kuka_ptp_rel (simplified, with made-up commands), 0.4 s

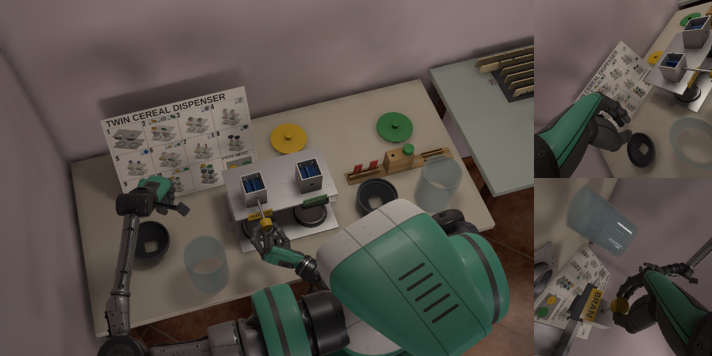R joints 47 20 -101 109 -61 -61 18, 394 133 943, 100 1 0, -1 99 14, 25, tips 14 27 124, 24 66 125, 7 68 125, -10 43 56, -22 41 51. L joints 39 88 -28 109 94 -61 -6, 468 374 1066, 0 1 -100, -91 42 0, 11, tips 15 -34 124, 24 -60 126, 6 -60 125, -10 -40 66, -21 -39 59. Torso joints 301. Base. Camera -319 304 2464, 49 -12 -86, -27 -96 -2

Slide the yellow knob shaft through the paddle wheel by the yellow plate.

R: PTP_REL {A1 0.54, A2 0.25, A3 0.62, A4 -0.77, A5 0.29, A6 1.09, A7 0.77}
R: GRIP(9.9)
L: GRIP(12.2)
